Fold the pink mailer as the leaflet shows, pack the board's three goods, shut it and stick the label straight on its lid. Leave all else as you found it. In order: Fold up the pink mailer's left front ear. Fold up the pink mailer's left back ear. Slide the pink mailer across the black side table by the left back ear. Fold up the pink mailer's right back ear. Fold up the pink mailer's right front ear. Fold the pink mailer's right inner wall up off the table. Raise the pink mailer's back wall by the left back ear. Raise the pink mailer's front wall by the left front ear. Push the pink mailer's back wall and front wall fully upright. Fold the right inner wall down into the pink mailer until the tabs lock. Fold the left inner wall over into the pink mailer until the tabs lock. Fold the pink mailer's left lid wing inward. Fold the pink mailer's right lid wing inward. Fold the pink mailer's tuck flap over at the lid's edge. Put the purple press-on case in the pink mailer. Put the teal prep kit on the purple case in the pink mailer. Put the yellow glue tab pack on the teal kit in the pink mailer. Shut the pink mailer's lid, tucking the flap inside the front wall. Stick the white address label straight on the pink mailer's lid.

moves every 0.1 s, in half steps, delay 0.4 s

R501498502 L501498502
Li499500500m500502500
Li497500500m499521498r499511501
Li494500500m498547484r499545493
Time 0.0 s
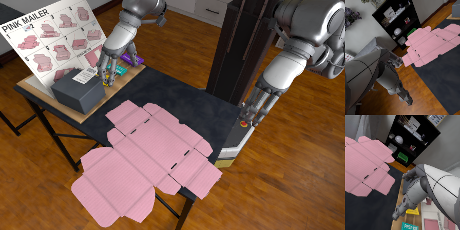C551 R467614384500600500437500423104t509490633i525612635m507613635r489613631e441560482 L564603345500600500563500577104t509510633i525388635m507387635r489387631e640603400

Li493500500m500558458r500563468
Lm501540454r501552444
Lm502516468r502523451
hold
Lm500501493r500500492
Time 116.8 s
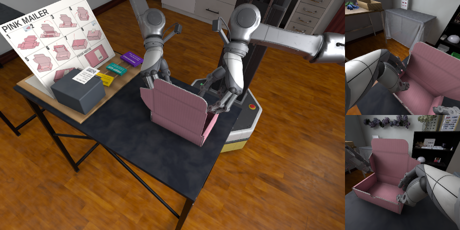C551 R503625374545580461454484413020t516532634i525569635m507569635r489543571e460555489 L532611353443581487456484589035t514475635i526424636m506424635r490457571e636576379

hold
Li501498500
hold
hold
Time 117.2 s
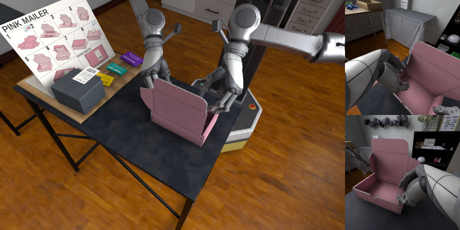C551 R503625374545580461454484413020t516532634i525569635m507569635r489543571e460555489 L532611353443581487456484588035t514475635i525424636m506424635r490457571e636576379

L518502520500502500500t501496500i500502500m500503500
L535502537498508501500t501494500i500505500m500505500
L537504527492526502500t501494500m500505500e563494493
L528506503486546502500t501495500i500505500m500505500e578470473
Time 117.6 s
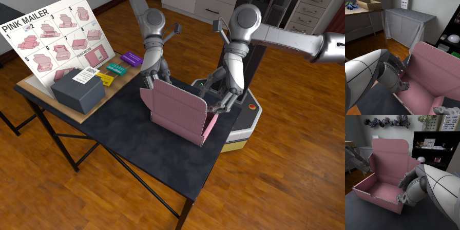C551 R503625374545580461454484413020t516532634i525569635m507569635r489543571e460555489 L532611353443581487456483588035t514475635i526424635m506424635r490457571e636576379

Rm499509505 L521508484481560502500t500497499i500501500m500502499e588452462
L517508475479568503500t501490497i499505499m500505498r500500498e586444463
L515506471479570503500t500500499i500501500m501500500r499500500e579438466
L515510471479570503500t500496499i500503499m500502500r500500499e568440471
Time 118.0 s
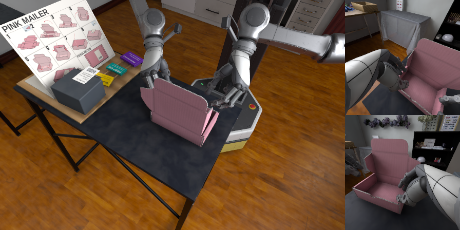C551 R503625374545580461454484413020t516533634i525569635m507569635r489543571e460556489 L538612358441580492472489595023t515469635i526429635m506429635r490457571e647575377

L512520477479568503500t500493498i500504499m500503499r500500497e550452479
L507534481479564503500t501489497m500505498e533472489
L504552489486548502500t500493499r500500497e513502505
R500520504t500501500 L502562495490532502500t498510503i500496501m500496502r500500504e501524517
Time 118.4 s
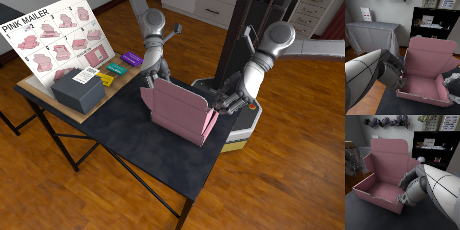C551 R503625374545581461454484413020t516532634i525569635m507569635r489543571e460555489 L541614354440580509519503598016t516464633i525432635m507432635r489457570e663563370

R500500504 L500552500496516502500r500500504e494530520
R497478503504502498500 L499530498
R481454502506510495500e474440486 Lt499507502
R461442507510520493500t500499500m500496498e466418487 Lt498508502
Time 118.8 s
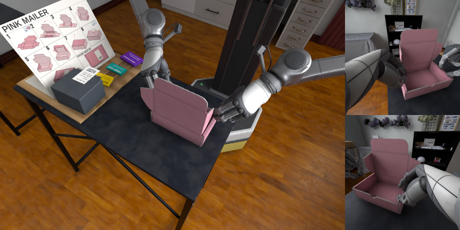C551 R503625374545581461454484413020t516533634i525569635m507569635r489543571e460555489 L542623352444581520551514585006t517458632i525435634m507435633r489457568e667562371

R434450510516534493500m501492496 Lt498509502m500498501
R417468511520546491500m501492496 Lt498510502
R415480493524552489500 Lt498512503m500497502
R425490471524552489500e499446445 Lt498513503
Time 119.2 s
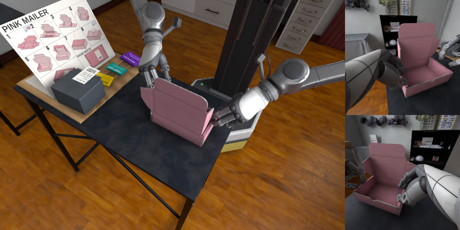C551 R499617375545581461447489416023t516533634i525569635m506577640r489543571e455545487 L542625352444580522553514583013t517461633i525431635m507433634r489457571e667563372

R442494454520544491500e509460432 Lt499505502m500499501
R461498454515534495500e514476439 Lt499499500i500502499m500502499r500500497
R480498472510520498500e511486457 Lt499499500
Lt499499500i500502500m500502500r500500497
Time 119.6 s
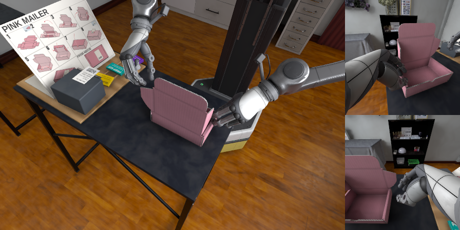C551 R483612374538583460422505438020t516532634i525569635m507569636r489543571e452532483 L542625352444580522553514583014t517462633i525431635m507433635r489457571e667563372

Lt499500500r500500497
Lt499500500r500500497
Lt499501501r500500497
Lt499502501i500499500m500499501r500499498
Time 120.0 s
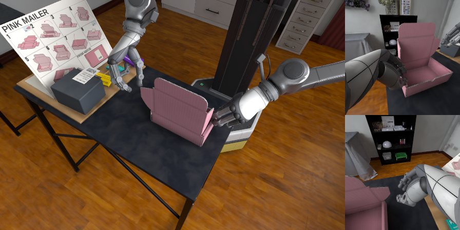C551 R477612368534585460413512452020t516532634i525569635m507569636r489543571e454528475 L542625352444580522553514583011t517461632i525433634m507434634r489456568e667563371

R501500497 Lt499503501
R501502497 Lr500499500
Lt499505502m500498501r500500502
Lr500500503
Lt499504502
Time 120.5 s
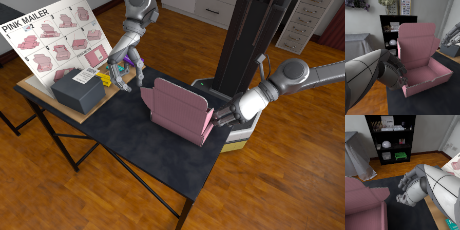C551 R477612367534585460413512452020t516532634i525569635m507569636r489543571e454528474 L542625352444580522553515583010t517460632i525433635m507434634r489456564e667563372

hold
R508500494t499496500i500504500m500504500 Lt499505502
R523500487t499493500i500507500m500507500 Lt499506502i500499501r500501501
R535500480t499493500i500507500m500507500
R538500478 Lr500500502
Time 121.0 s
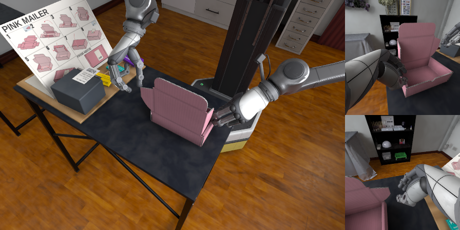C551 R477612367534585460413512452020t516532634i525569635m507569636r489543571e454529474 L542625352444580522553514583010t517460632i525433635m507434634r489455567e667563372

R540500477e516508468 Lm500498501
R539500480e516506468 Lr500500501
R538500496499506498500e511508482 Lt499507502
R530500528501514497500 Lr500500501
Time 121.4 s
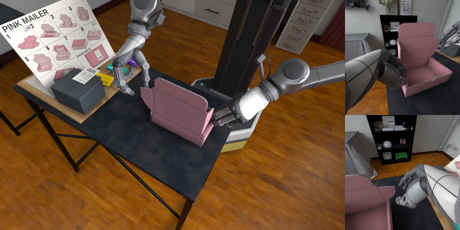C551 R483613364534585460413512451035t514525634i525576635m507576636r489543571e456531470 L542625352444580522553514583011t517460632i525431636m507434634r489456568e667563372

R528502547500520496500
R531506549501524493500m500499499e501542526
R537510538501524493500m500498499e512562521
R541512527499526494500e520570515
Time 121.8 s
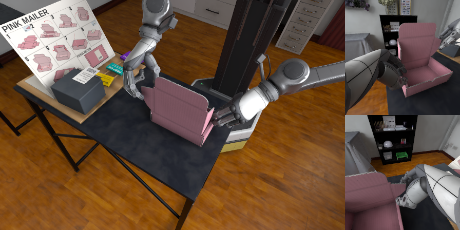C551 R491612363533585459411512456036t514525634i525576635m507578636r489543571e458532467 L542625352444580522553514583011t517460632i525432636m507434634r489456569e667563371

R546512514498526495500m500496499e531574501
R549508502498528496500m499496499e542576490
R549502486497526497500i500499500m499496499e553574476 L500516500
R545494468496526500500i500497500e562570467
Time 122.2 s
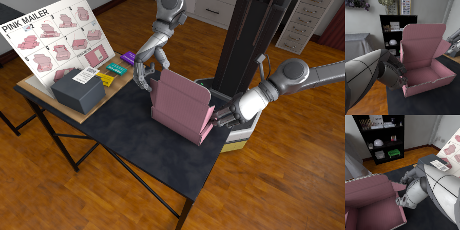C551 R497614371529584453406516471038t514524634i525577635m507579636r489543571e459542472 L542625352444580522553514583011t517460632i525432636m507432635r489456570e667563371

R536490453494526501500m500501501e567564458
R527490444495526502500i500494499e571556452
R516492440495524502500i500493499e571548454
R506496442495522502500e571542459
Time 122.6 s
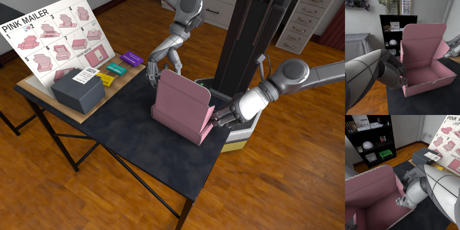C551 R505614369520582446402517490037t514524634i526581636m506575635r489543571e469557468 L542625352444580522553514583011t517460632i525432636m507432635r489456570e667563372

R499500450495520502500e564534466
R496502462495516504500e549522473
R498502490499504503500i501501500e528522498
R505498524502488499500i501502501e494520529
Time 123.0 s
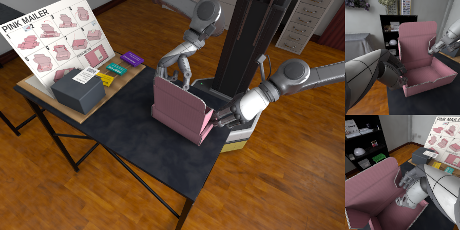C551 R509612358509580441401516506035t514524634i525574635m506576636r489543571e483567460 L542625352444580522553514583011t517460632i525432636m507432635r489456570e667563371

R505498555504478498500i501503501e463512554
R501498570505470496500i501504501e446500569
R496500559505474496500i501504500e451494560
R497500532i500504500
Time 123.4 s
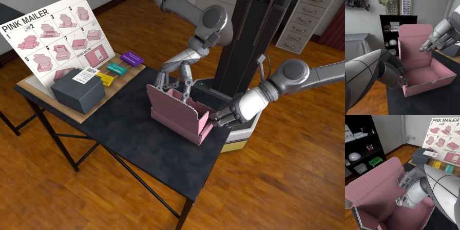C551 R509612355507580441402515509034t514524634i526572635m506576636r489543571e488571459 L542625352444580522553514583011t517460632i525432636m507432635r489456570e667563372

hold
hold
hold
hold
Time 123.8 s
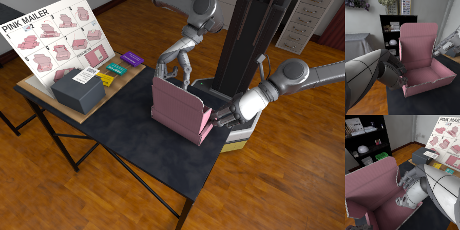C551 R509612366517581444402517494036t514525634i526577635m506576636r489543571e480571470 L542625352444580522553514583011t517460632i525432636m507432635r489456570e667563372

R507490515500496500500t500501500m500499500
R513478523499492503500t500503500i500496500m500498500
R508462512501478511500t500505499i499497500m500497499r500500499
R498452490505462520500t501511498i499495499m500494498r500500497e460450490
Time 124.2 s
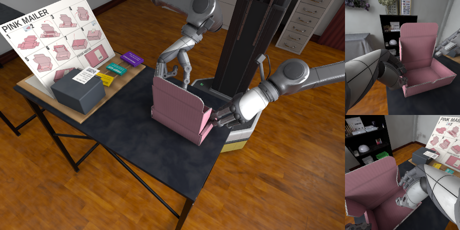C551 R509612366517581444402517494037t514525634i526578635m506576636r489543571e480571470 L542625352444580522553514583011t517460632i525432636m507432635r489456570e667563372

R490444474505452524500t500500501i500499500m501500500r500500501e450430483
R486442469505450524500t499497501r500500501e451424485
R485440467505448524500m500503501e456424485
R488440464505448526500e461424483
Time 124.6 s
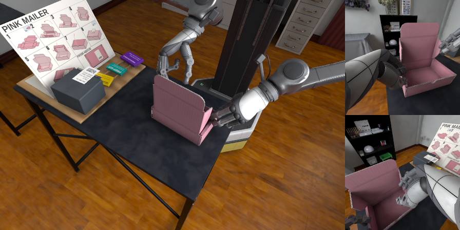C551 R511605368519583448403510480028t515530633i525574635m506573635r489543570e475567471 L542625352444580522553514583011t517460632i525432636m507432635r489456570e667563372

R495440460504448527500e468424479
R503442454503450525500e479426472
R503456444503456521500e490436465
R498472433504462518500
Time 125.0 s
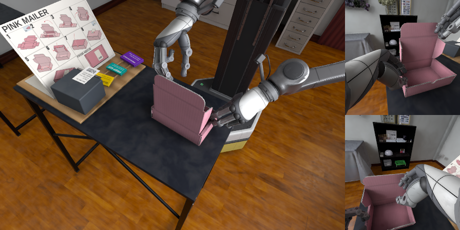C551 R508593362520589458416494447031t515527634i526574635m507574635r489543571e466552467 L542625352444580522553514583011t517460632i525432636m507432635r489456570e667563372

R493488431501472513500
R490498439502482508500
R492502464
R496500486498498501500
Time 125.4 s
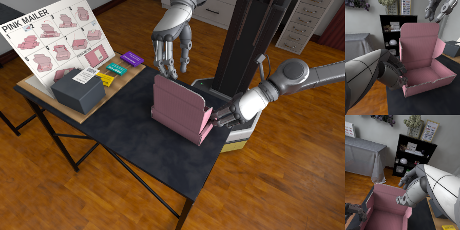C551 R508584351518593467439484423031t515527634i526574635m507574635r489543571e464538460 L542625352444580522553514583011t517460632i525432636m507432635r489456570e667563372

hold
hold
hold
hold
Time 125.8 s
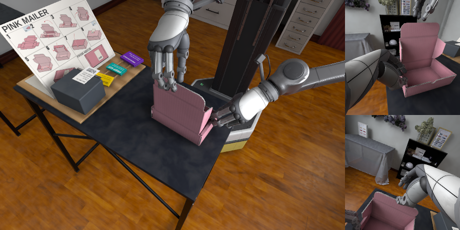C551 R507584342517594469446482418031t515527634i526574635m507575635r489543571e466536456 L542625352444580522553514583011t517460632i525432636m507432635r489456570e667563371

R505508520500508500500t501505500i500496500m500496500
R509514538500516500500t501506500i500495500m500495500e499516512
R506520532t501506500i500495500m500495500
R502520514t501505500i500495500m500495500
R499522503t501504500i500495500m500495500
